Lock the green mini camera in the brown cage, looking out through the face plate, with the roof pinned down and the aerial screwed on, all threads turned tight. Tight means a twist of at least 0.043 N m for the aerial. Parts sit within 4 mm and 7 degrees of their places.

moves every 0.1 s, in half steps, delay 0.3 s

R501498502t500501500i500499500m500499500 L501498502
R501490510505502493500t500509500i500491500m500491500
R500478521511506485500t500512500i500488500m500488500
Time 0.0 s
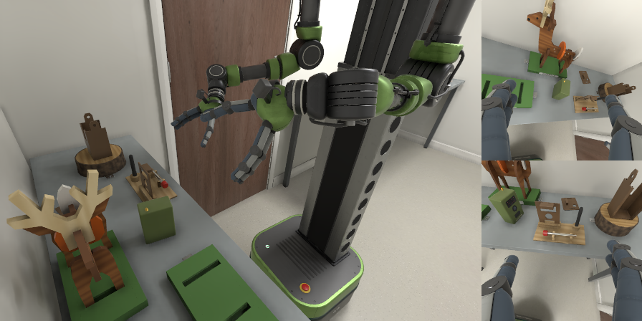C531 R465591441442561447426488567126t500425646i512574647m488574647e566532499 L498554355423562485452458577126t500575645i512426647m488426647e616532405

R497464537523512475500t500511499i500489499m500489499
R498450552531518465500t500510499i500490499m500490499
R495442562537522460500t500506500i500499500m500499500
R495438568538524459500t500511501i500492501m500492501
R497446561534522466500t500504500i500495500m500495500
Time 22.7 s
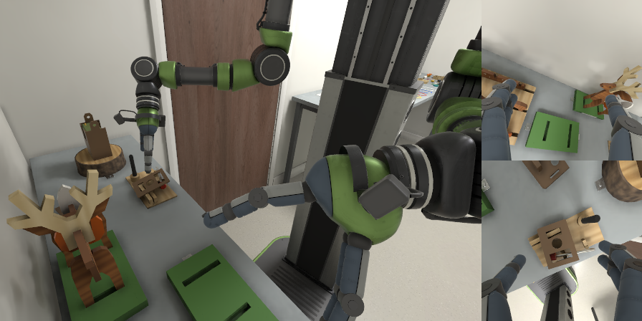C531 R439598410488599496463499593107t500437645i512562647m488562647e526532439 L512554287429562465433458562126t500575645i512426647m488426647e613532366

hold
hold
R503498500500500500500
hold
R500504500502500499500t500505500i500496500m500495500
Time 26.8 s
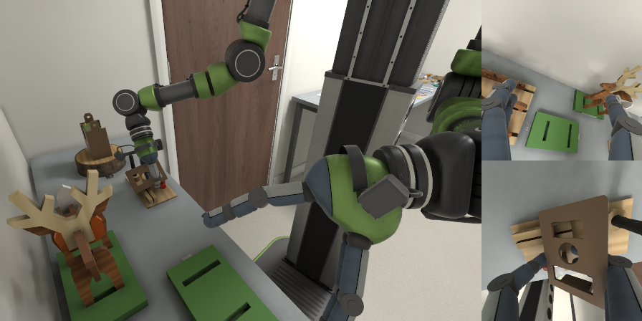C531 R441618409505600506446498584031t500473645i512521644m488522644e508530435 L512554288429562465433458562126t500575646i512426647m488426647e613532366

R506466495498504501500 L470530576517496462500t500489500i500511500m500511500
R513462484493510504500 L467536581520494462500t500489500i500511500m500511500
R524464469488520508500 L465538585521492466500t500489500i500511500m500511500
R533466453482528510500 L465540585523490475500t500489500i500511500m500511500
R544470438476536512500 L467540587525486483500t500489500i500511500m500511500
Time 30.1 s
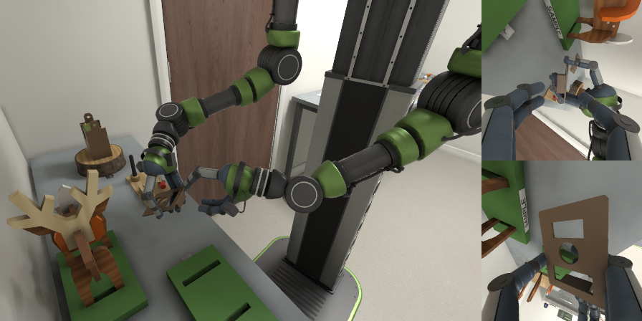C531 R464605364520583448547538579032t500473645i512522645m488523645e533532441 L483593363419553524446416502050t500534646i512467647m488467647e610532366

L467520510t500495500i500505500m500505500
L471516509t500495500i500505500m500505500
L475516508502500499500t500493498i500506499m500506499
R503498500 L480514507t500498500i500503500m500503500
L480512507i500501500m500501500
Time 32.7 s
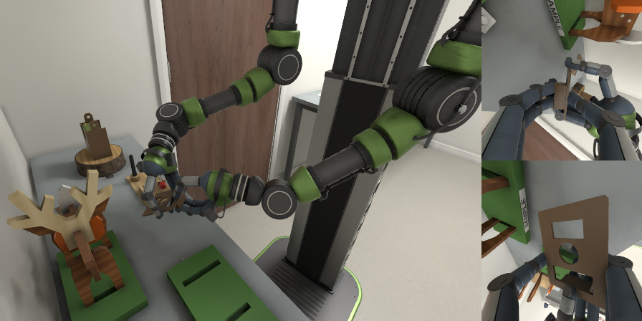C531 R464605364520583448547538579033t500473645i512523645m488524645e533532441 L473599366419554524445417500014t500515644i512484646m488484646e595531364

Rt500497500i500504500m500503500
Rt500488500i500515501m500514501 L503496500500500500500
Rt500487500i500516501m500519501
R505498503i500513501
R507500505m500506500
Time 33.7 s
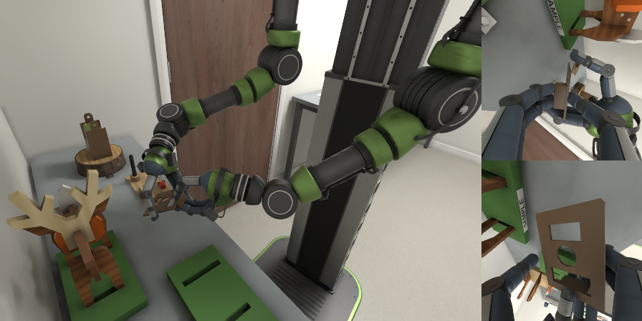C531 R464606364521583448548538579069t500456645i512542646m488544646e533532441 L473599366419554524445417501014t500515644i512483646m488483646e595531364

R484510506 L580450479493504498500
R487508509501498502500 L571452481483508493500t500477489i500520491m500520491
R500498518505494509500 L551458485468516488500
R516490531509488513500 L529466488455524481500
R536488545511480519500 L516472488446530478500
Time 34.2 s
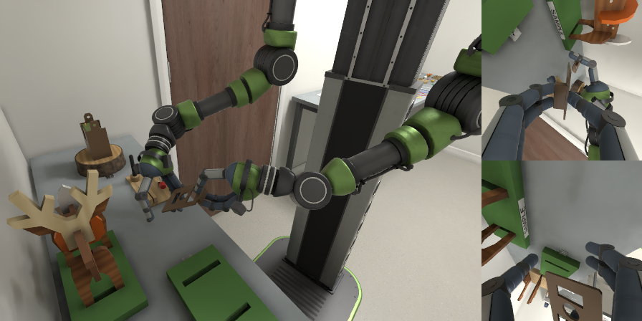C531 R460608366521583448547538579069t500456645i512543646m488543646e530532439 L490589361421557523443418506014t500515644i512483646m488484646e618532368

R544490554514472522500 L512478490444534477500
R552496563514466525500 L508484488445538479500
R553504568514460525500 L505488488445542479500
R556512571514456522500 L505490488448546479500
R554520569511454519500 L504492489450548479500
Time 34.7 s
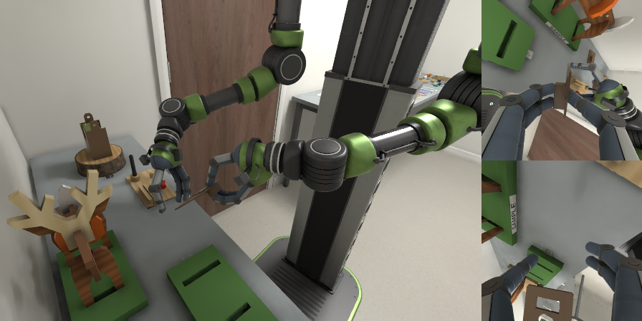C531 R466607374516589457531537588069t500456645i512543646m488543646e536532442 L494584359434573515438435543014t500515644i512484646m488484646e621532370

R555532566509452516500 L502494490453550482500
R552540563506450516500 L501496492454552484500
R552550561505452515500 L502498493456554485500
R553558555505454515500 L501498492457554487500
R550564549502456514500 L501500492461556489500
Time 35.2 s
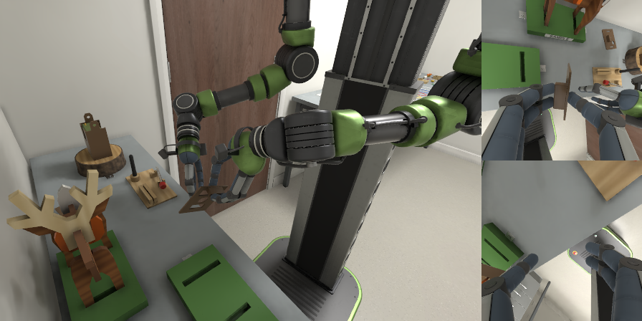C531 R478612390514594470493531595069t500456645i512543646m488543646e546531443 L495583356449586505454469583014t500515644i512484646m488484646e614532367

R549568545500458516500 L501502492462558490500
R547572539499462514500 L501502492462560490500
R547574533499466517500 L501502492464560492500
R545578527499470517500 L501502492465560493500
R546580523499474520500 L502504490465560496500
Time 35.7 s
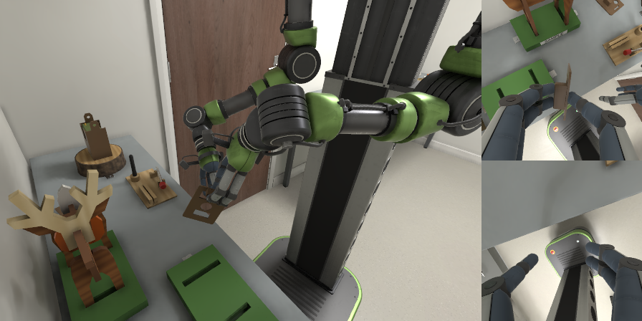C531 R490627402511596476455527585069t500456645i512543646m488543646e547531442 L495583354457590495499505600014t500515644i512484646m488484646e601532363

R544582517497480521500 L504504489466562498500
R546584513497484524500 L506504489466562498500
R543582507497488524500 L508500488466562498500
R542580506497490524500 L509500489466562500500
R538572504498492523500 L511498488466562500500
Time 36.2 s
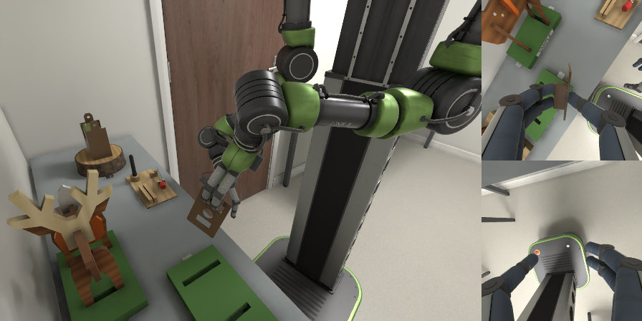C531 R499646407501597475436520575069t500456645i512543646m488543646e545531441 L495585351457590491545530584014t500515644i512484646m488484646e595531362

R537566503498494523500 L515496487466562500500
R528552502499498520500 L519490486464562502500
R523540502499498514500 L522486486464562502500
R513522500 L525484486464560502500
R507510499500500503500 L528478484463560500500
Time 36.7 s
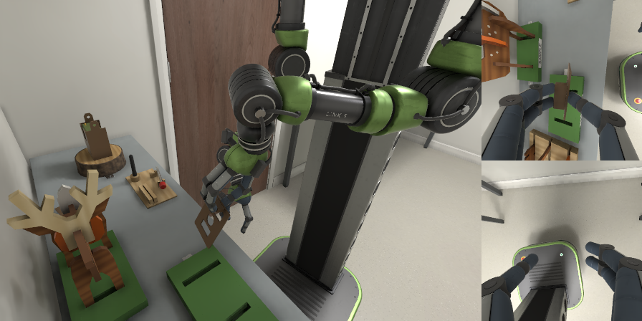C531 R507662407486595473430509570069t500456645i512543646m488543646e538532440 L497584348451587490576548543014t500515644i512484646m488484646e595531363

L532474483462560499500t500478490i500521491m500520491
L538468483463560497500
L542460482462558496500
L547454481461558494500
R501498502 L551448480461558491500
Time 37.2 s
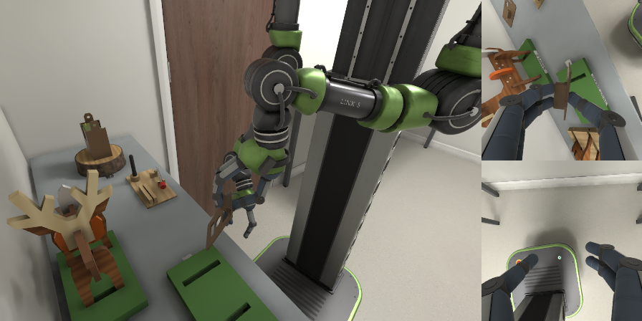C531 R509665407483595473429507570069t500456645i512543646m488543646e534532440 L503579344447584490584552490014t500515644i512484646m488484646e603532365

L557442480461558489500
L561436479463558485500
L564432479462558483500
L565426478463558479500
L568422478465556478500
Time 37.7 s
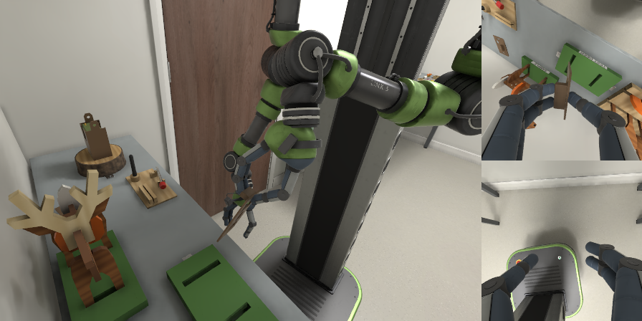C531 R509665407483595473429507570069t500456645i512543646m488543646e534532440 L513569340447584490573539444014t500515644i512484646m488484646e612532367

L570418477465556475500
L573416477467556473500
L571416478468554472500
L568422481474550473500
L555436484479542476500
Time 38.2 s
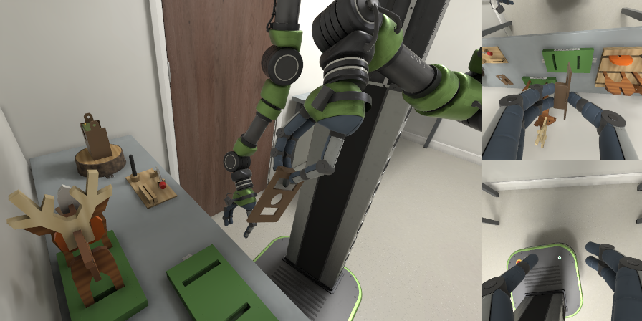C531 R509665407483595473429507570069t500456645i512543646m488543646e535532440 L528552334457589488544509410014t500515644i512484646m488484646e623532368

L541452489484530482500
L523472493491518489500
hold
hold
hold
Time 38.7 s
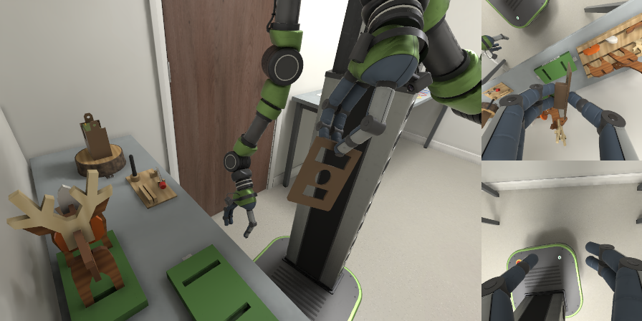C531 R509665407483595473429507570069t500456645i512543646m488543646e535532440 L541537330469594484510487401014t500515644i512484646m488484646e629531370

hold
hold
L500500503
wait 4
B501497495
B503493486
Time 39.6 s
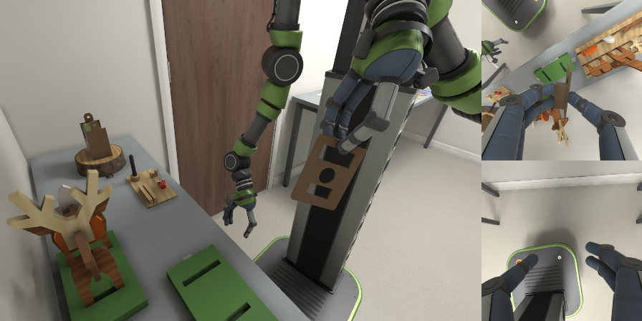C531 R509665407483595473429507570069t500456645i512543646m488543646e535532440 L541537330469594484509486401014t500515645i512484646m488484646e629531370

B505488475
B507483466
B508478457
B509474449
B511470442
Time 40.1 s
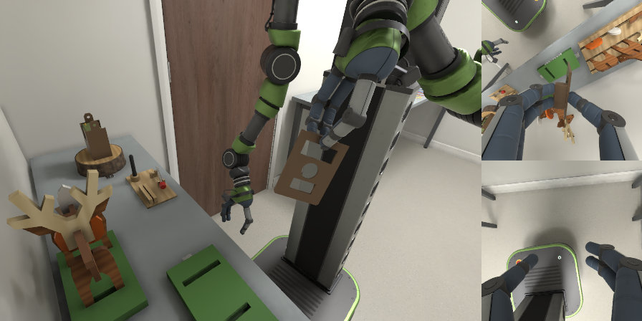C531 R505665413481595474433507574069t500456645i512543646m488543646e533532443 L533537333468594486504486401014t500515645i512484646m488484646e625531369

B512467435
B512465429
B512463425
B513461423
B514460422
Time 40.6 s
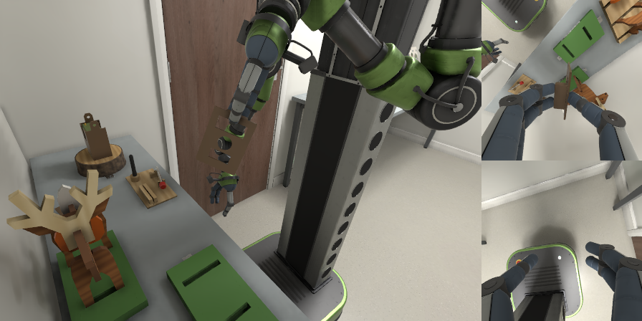C531 R488665440475595479453507588069t500456645i512543646m488543646e523532464 L496537357466594494480486403014t500515645i512484646m488484646e592531369

B514460421
B513461422
L504498502 B513462424
B512464428
B512466433
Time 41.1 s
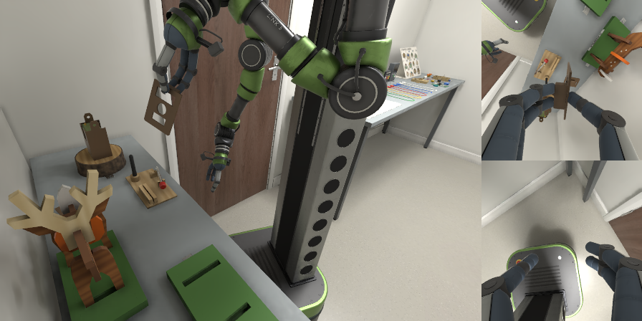C531 R479665475471595487479507597069t500456645i512543646m488543646e519532485 L464537392466594503454486412014t500515645i512484646m488484646e563531376

B511469439
L503498497501500502500 B510473446
B508478454
B507482463
B506486472
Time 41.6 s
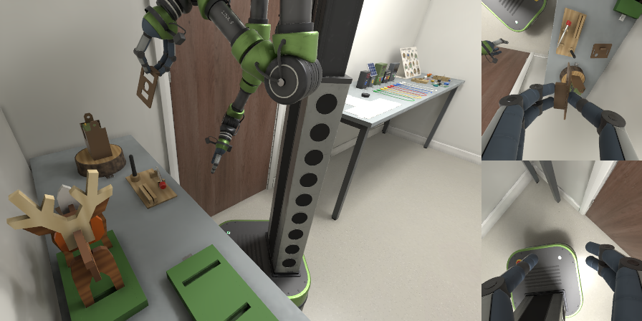C531 R479665509468595494505507600069t500456645i512543646m488543646e520532509 L443537433468594512433486427014t500515645i512484646m488484646e535531392

B504491482
B501496492
hold
hold
hold
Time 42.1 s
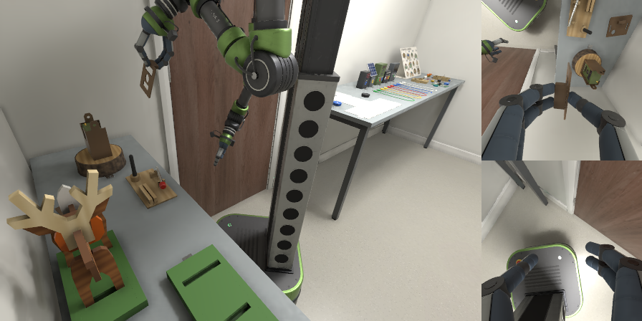C531 R482665523468595498516507598069t500456645i512543646m488543646e524532521 L438537452469594516426486435014t500515645i512484646m488484646e522531402

hold
Lt500478490i500521490m500521490
hold
hold
hold
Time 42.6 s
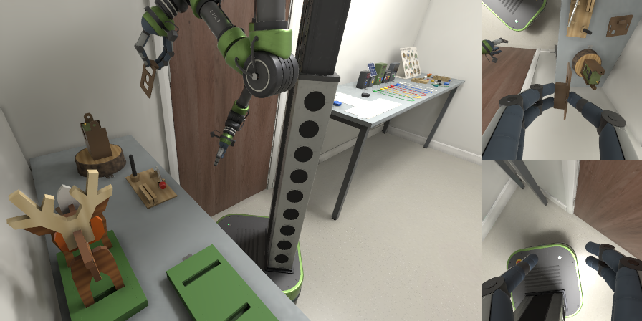C531 R482665522468595498516507598069t500456645i512543646m488543646e524532520 L438537451469594516426486435014t500515645i512484646m488484646e523531402

hold
L482508497500500506500
L459518498499500508500
L432532498498498513500
L415540497496498511500
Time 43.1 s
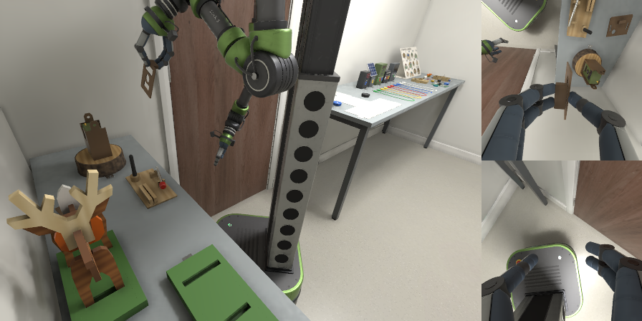C531 R482665523468595498516507598069t500456645i512543646m488543646e524532521 L438537451469594516426486435014t500516645i512484646m488484646e523531402

L401544496497498503500
L395546495495500491500
L391546496495500476500
L391546496491502462500
L392540498489502454500
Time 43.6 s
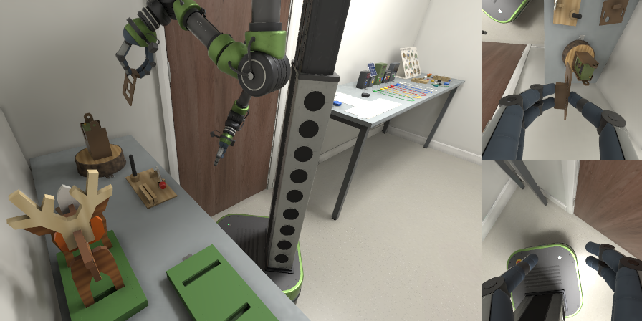C531 R482665523468595498516507598069t500456645i512543646m488543646e524532520 L421546451464592514427481434014t500516645i512485645m488485646e519532407

L402536497488502452500
L424528497489502459500
L449520496491502471500
L475508498
hold
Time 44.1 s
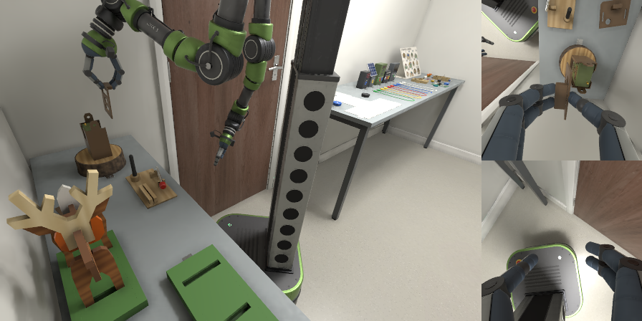C531 R482665523468595498516507598069t500456645i512543646m488543646e524532520 L396557450497600506423502436014t500516645i512485646m488485646e486529425

L502498499500500500500
hold
hold
hold
L497500497498500501500
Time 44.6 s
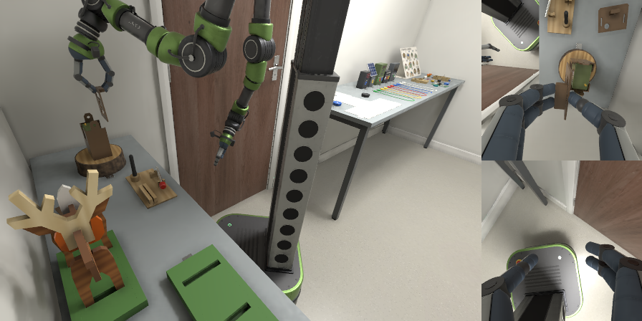C531 R482665523468595498516507598069t500456645i512543646m488543646e524532520 L393558450504600503423505436014t500516645i512485646m488485646e480527427

L496502495497500503500
L493502492497500503500
L493502492497500503500
L492504491
L493506492
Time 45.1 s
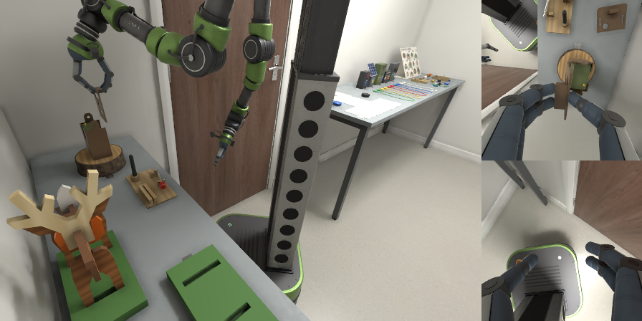C531 R482665523468595498516507598069t500456645i512543646m488543646e524532520 L392559449503600502423504436014t500516645i512485646m488485646e480527427

L498508494
L500510497
L503512497
L502512499
L502510499
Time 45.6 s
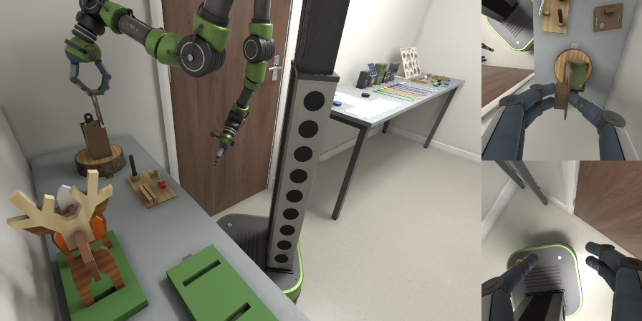C531 R482665523468595498516507598069t500456645i512543646m488543646e524532520 L390561448503600501423503436014t500516645i512485646m488485646e480526427

L502510499
L502508499
hold
hold
hold
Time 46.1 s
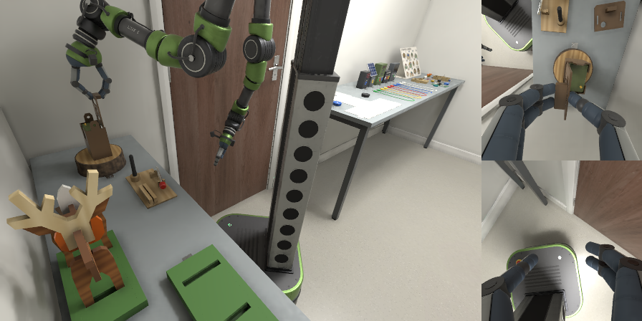C531 R482665523468595498516507598069t500456645i512543646m488543646e524532520 L390563448502600501423503436014t500516645i512485646m488485645e480527426

hold
hold
hold
L504496499
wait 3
L502520499
L503544497
L504564499499500498500
L504568499
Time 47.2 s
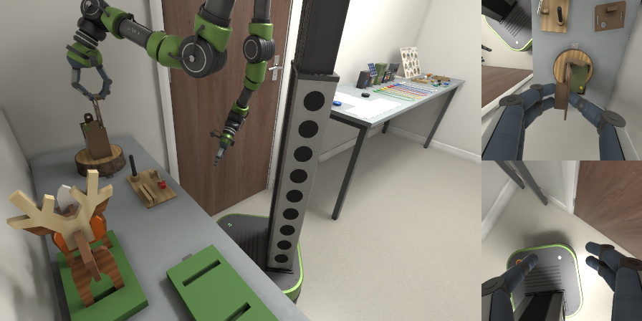C531 R482665523468595498516507598069t500456645i512543646m488543646e524532520 L390564448502600501423503436014t500516645i512485646m488485645e481527426

L502562499
L500554497
L500546494
L500538494
L502524496
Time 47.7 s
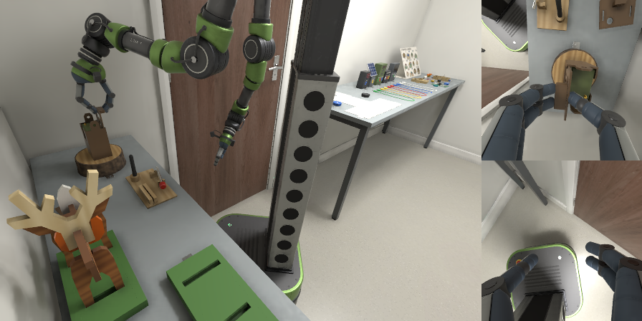C531 R482665523468595498516507598069t500456645i512543646m488543646e524532520 L390578448503600501423503436014t500516645i512485646m488485645e482527426

hold
hold
hold
L500500494t500482493i500515494m500515494
L498500491t500494498i500505498m500505498
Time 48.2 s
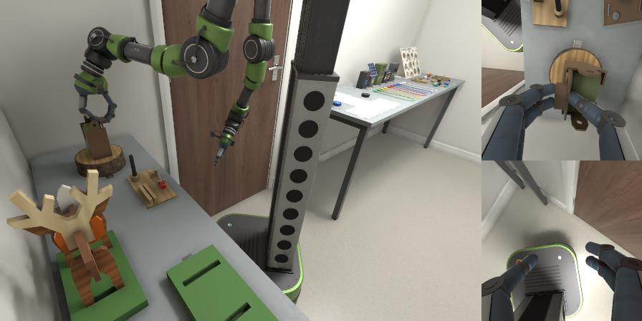C531 R482665523468595498516507598069t500456645i512543646m488543646e524532520 L390584448503600501423503437014t500516645i512485646m488485645e482527426

L498498491498500504500t500501500i500499500m500499500
L498498491494500508500t500503500i500499500m500499500
L500498494486500517500t500504500i500499500m500499500
L503498497478500524500t500504500i500499499m500499499
L506500500475500529500
L506502500475500532500
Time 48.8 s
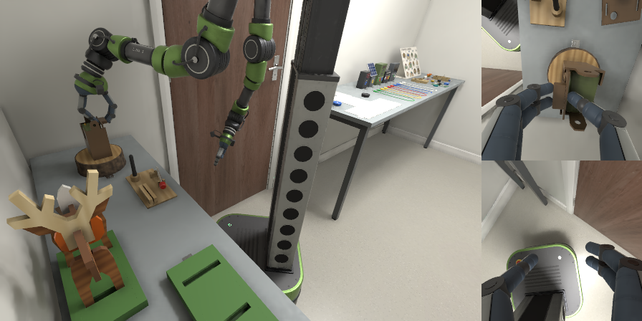C531 R482665523468595498516507598069t500456645i512543646m488543646e524532520 L389584447500600499423499436020t500517645i512480646m488480646e482528426

L507506502477502528500i500502499m500502499
L506508500483502523500i500503499m500503499
L503510500489500515500m500504499
L502510499495500507500i500504500
L502508499
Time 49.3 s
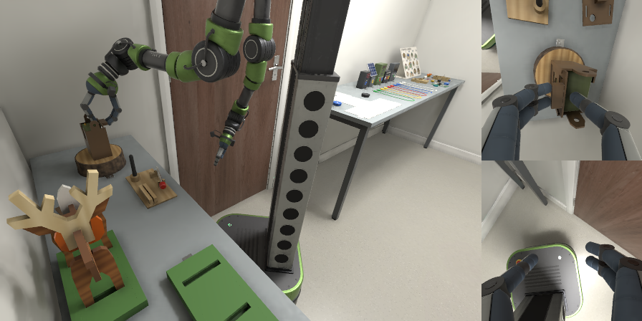C531 R482665523468595498516507598069t500456645i512543646m488543646e524532520 L390585447478595480426470440026t500521645i512478646m488478646e490530426

Lm500504500
Li500504499
hold
Li500504499m500504499
L500496497t500505500i500500499m500500499
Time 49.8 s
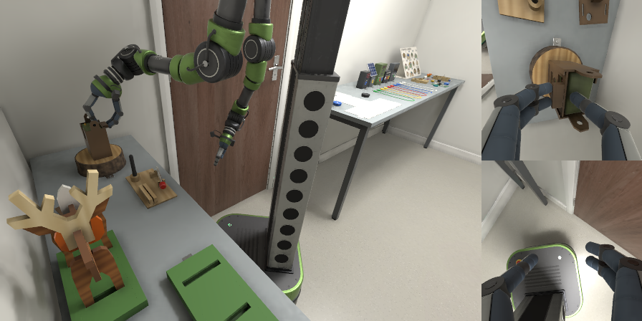C531 R482665523468595498516507598069t500456645i512543646m488543646e524532520 L390587447475594478427467441025t500521645i512479646m488479646e491530426

L506482500t500514500i500489500m500489500
L511464504t500514501i500485500m500485501
L515438495507492502500
L513422478512484505500t500504500i500494500m500494500
L514426451523468509500
L512444431530454514500
L511466424536444517500
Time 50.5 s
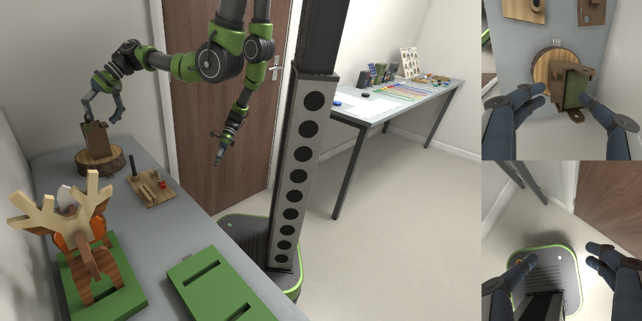C531 R482665523468595498516507598069t500456645i512543646m488543646e524532520 L391581447475594479428467439051t500534646i512467646m488467647e492530425

L511482427536440517500
L508492433534440515500
L509500437533438514500
L508508442532438512500
L507512447530436511500
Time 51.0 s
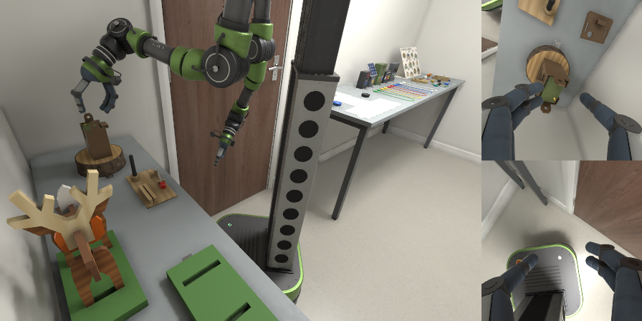C531 R482665523468595498516507598069t500456645i512543646m488543646e524532520 L393570434470595492456478413053t500536645i512465646m488465646e496531420

L508516451529436509500
L508518454529436509500
L506520458529436509500
L506522461529436509500
L506524464531436508500
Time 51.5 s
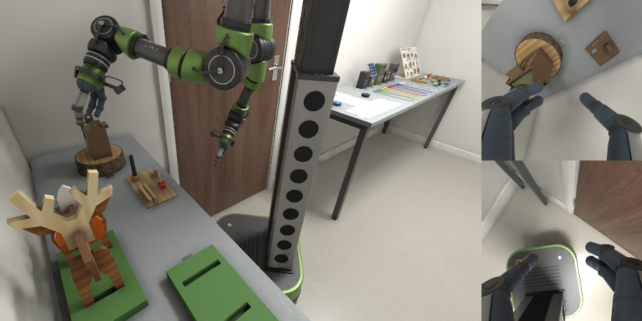C531 R482665523468595498516507598069t500456645i512543646m488543646e524532520 L394572422463593499504501400053t500536645i512465646m488465646e497531418

L506528464529436506500
L505528466529436506500
L505528469531436505500
L505530472531436505500
L506530474531436505500
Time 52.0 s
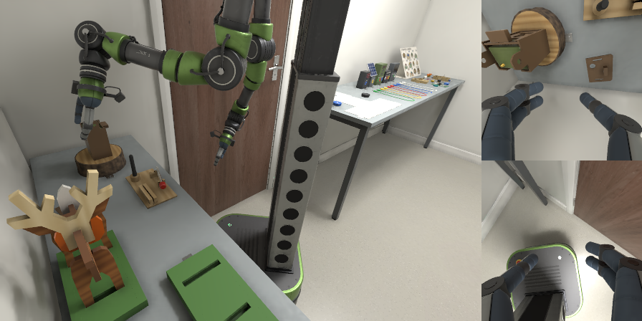C531 R482665523468595498516507598069t500456645i512543646m488543646e524532520 L395578412456590501555527421053t500536645i512465646m488465646e495531416

L505530475530436504500
L503530476530436504500
L504530478531436502500
L503530479531436502500
L503530479531436502500
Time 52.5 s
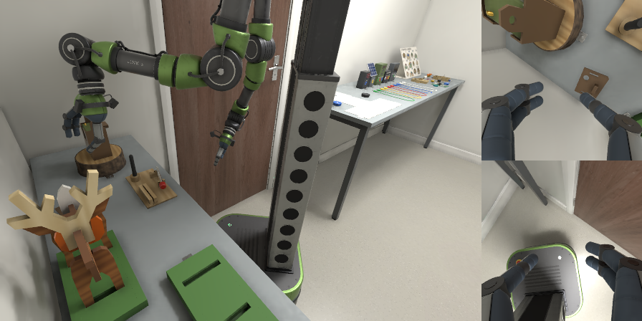C531 R482665523468595498516507598069t500456645i512543646m488543646e524532520 L396584406453588499581542460053t500536645i512465646m488465646e494531414

L504530480530436501500
L506530482530436501500
L504530483530436501500
L503528485530434501500
L501528483528434499500
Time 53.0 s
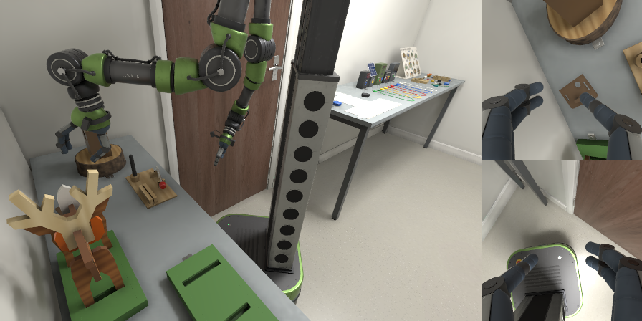C531 R482665523468595498516507598069t500456645i512543646m488543646e524532520 L396591402453588497587547514053t500536645i512465646m488465646e492531412

L503526485528434499500
L503526485529436496500
L503524485529436496500
L501524483526434496500
L501522486524434495500
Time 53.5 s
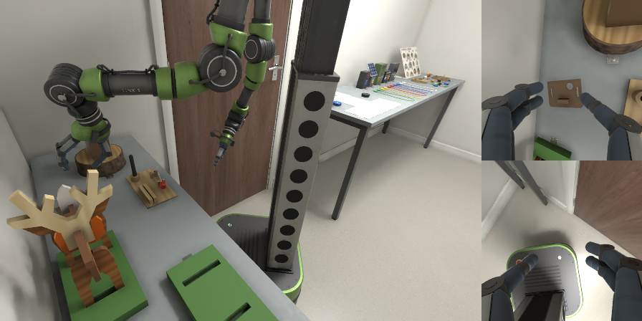C531 R482665522468595498516507598069t500456645i512543646m488543646e524532520 L396599397457590493563536568053t500536645i512465646m488465646e492531410

L501522486524434495500
L501518486523434493500
L501518483522434492500
L501516483521432490500
L501514483519432489500
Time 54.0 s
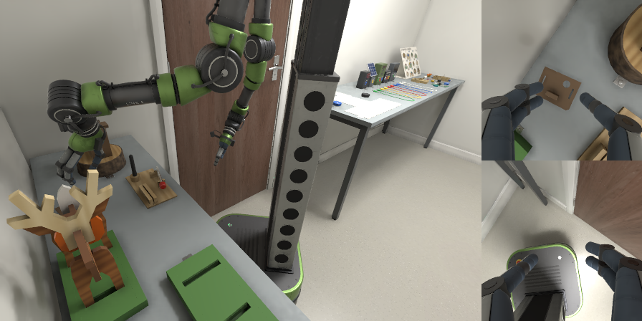C531 R482665522468595498516507598069t500456645i512543646m488543646e524532520 L396605394465593491521517596053t500536645i512465646m488465646e492530408

L498512483518432487500
L498510483518434484500
L500508482517434483500
L499506480513434481500
L500504479511436480500
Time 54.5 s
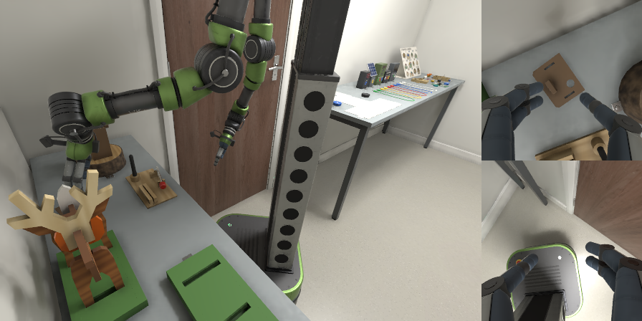C531 R482665522468595498516507598069t500456645i512543646m488543646e524532520 L396608390477597491475503597053t500536645i512465646m488465646e491530407

L499500480510440478500
L500498484507452481500
L500498487505466485500
L502498493502482490500
L502498496500492497500
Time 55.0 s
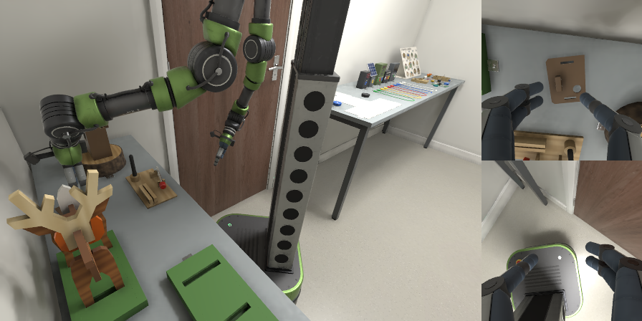C531 R482665522468595498516507598069t500456645i512543646m488543646e524532520 L396610386496600495431501573053t500536645i512465646m488465646e487529405

hold
hold
L503500500500500500500
hold
hold
